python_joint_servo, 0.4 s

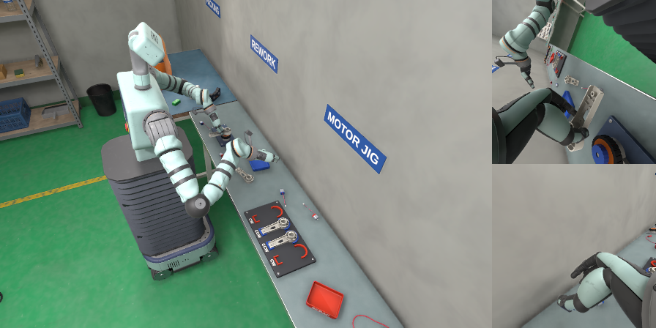R joints 8 56 -8 131 33 -83 145, 491 -333 161, 68 40 -62, 50 -86 0, 23, tips 13 15 104, 13 64 105, 6 36 62. L joints 46 38 -54 130 66 -82 13, 361 2 98, 37 0 -93, 0 100 0, 14, tips 13 -21 104, 13 -56 105, 6 -38 53. Torso joints 252. Base. Camera -24 -1186 1080, 29 65 -70, 91 -41 0
right.servo_j([0.132, 0.983, -0.147, 2.282, 0.584, -1.443, 2.532])
right.gripper.move(0.023)
right.move_thumb(0.013, 0.015, 0.104)
right.move_index(0.013, 0.064, 0.105)
right.move_middle(0.006, 0.036, 0.062)
left.servo_j([0.810, 0.658, -0.950, 2.271, 1.152, -1.435, 0.218])
left.gripper.move(0.014)
left.move_thumb(0.013, -0.021, 0.104)
left.move_index(0.013, -0.056, 0.105)
left.move_middle(0.006, -0.038, 0.053)
torso.move(0.252)
base.move(0.000, 0.000, 0.000)

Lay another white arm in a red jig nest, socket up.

right.servo_j([0.132, 0.983, -0.147, 2.282, 0.583, -1.441, 2.532])
right.move_index(0.013, 0.063, 0.105)
left.servo_j([0.815, 0.644, -0.957, 2.260, 1.156, -1.424, 0.204])
left.gripper.move(0.000)
left.move_thumb(0.014, -0.034, 0.100)
left.move_index(0.015, -0.043, 0.101)
